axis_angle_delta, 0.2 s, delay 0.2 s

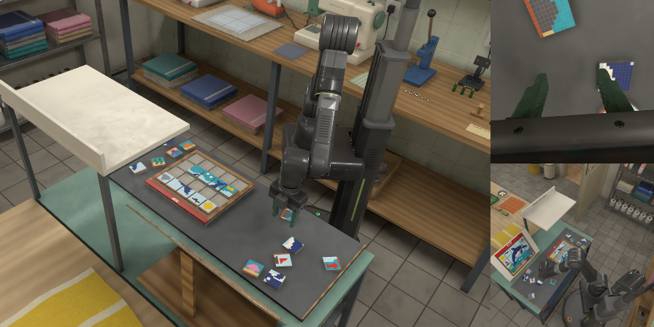R 194 447 77, 1 -1 -100, -78 63 -1, 56. Base. Camera 359 1421 1081, -2 -77 -63, -100 -2 6

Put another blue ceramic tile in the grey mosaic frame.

position: -9.0 7.6 -0.8; rotation: 0.02 0.01 -1.00 27.6
base: 0.0 0.0 0.0
